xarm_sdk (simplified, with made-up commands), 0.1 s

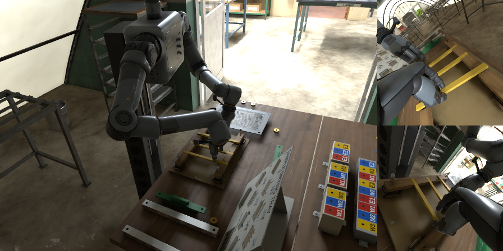R 341 -219 96, 1 0 -100, -25 97 0, 26, tips 17 25 123, 25 68 125, 6 68 125, -13 40 66. L 340 -50 69, -2 2 -100, 19 98 2, 9, tips 16 -32 123, 24 -57 125, 6 -58 124, -13 -42 56. Base. Camera 524 -1120 893, -25 78 -57, 96 26 -6
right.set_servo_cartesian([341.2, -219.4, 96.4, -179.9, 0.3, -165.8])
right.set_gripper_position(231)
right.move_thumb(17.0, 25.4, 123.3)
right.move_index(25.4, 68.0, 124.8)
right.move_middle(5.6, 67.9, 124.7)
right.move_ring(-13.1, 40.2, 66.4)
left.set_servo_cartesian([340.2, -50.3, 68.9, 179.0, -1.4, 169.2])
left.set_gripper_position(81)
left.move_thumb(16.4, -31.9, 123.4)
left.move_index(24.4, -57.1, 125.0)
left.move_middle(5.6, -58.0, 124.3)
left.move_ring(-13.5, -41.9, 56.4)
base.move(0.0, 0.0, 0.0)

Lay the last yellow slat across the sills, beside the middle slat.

right.set_servo_cartesian([340.9, -219.4, 96.5, -179.9, 0.3, -165.8])
right.set_gripper_position(234)
right.move_thumb(17.1, 24.6, 123.5)
right.move_index(25.7, 68.0, 124.8)
right.move_middle(5.6, 68.0, 124.7)
right.move_ring(-13.4, 40.8, 65.6)
left.set_servo_cartesian([340.5, -49.8, 66.2, 178.8, -1.4, 169.6])
left.set_gripper_position(0)
left.move_thumb(17.8, -45.2, 119.7)
left.move_index(23.5, -49.8, 122.7)
left.move_middle(5.6, -52.4, 122.0)
left.move_ring(-13.3, -41.9, 56.4)
